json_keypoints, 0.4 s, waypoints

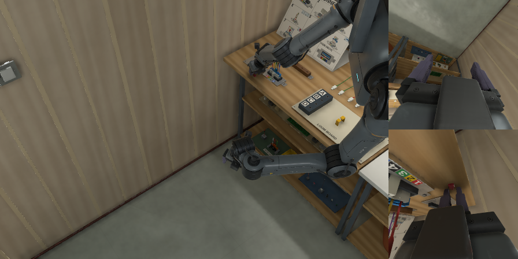R 398 -582 18, 24 -44 -87, 87 49 0, 17. L 446 103 136, 10 -28 -95, 90 -39 21, 94. Base. Camera 424 1053 1496, 12 -63 -76, -99 -12 -6
{"right": {"points": [368.7, -529.5, 122.5, 381.7, -590.8, 18.6, 413.8, -572.7, 18.4]}, "left": {"points": [434.2, 136.5, 250.2, 497.1, 80.1, 147.6, 395.1, 124.9, 123.7]}, "base": [0.0, 0.0, 0.000]}

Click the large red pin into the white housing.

{"right": {"points": [329.6, -637.8, 228.6, 349.6, -695.7, 123.7, 381.1, -676.5, 125.7]}, "base": [-0.1, 0.0, 0.000]}
